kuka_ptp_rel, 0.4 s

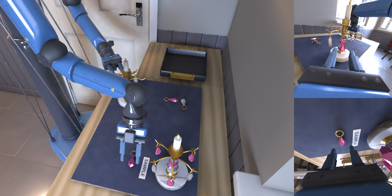R joints 14 14 72 -29 -79 79, 507 -429 59, 2 -50 -87, 100 3 0, 42. L joints -34 -23 81 146 -33 28, 338 -35 93, 63 -77 -7, -78 -63 0, 38. Torso joints 833. Base. Camera 634 -731 668, -16 69 -71, 98 22 0

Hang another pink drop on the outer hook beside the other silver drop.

R: PTP_REL {A1 -0.17, A2 1.12, A3 -6.04, A4 -0.67, A5 3.96, A6 3.07}
R: GRIP(1.8)
L: PTP_REL {A1 0.00, A2 -0.05, A3 0.03, A4 0.04, A5 -0.03, A6 -0.04}
